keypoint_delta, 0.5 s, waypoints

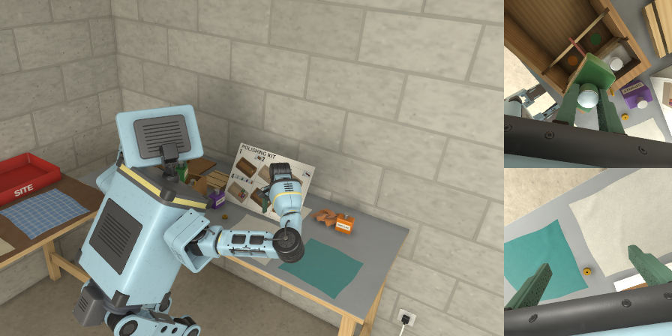R 148 943 1336, 1 100 0, -71 0 71, 110. L -290 923 1704, 0 100 -1, 97 0 23, 26. Base. Camera 1137, 3 48 88, 100 -6 0

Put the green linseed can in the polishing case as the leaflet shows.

R500500500 L491509562476501489525501512 B500500500
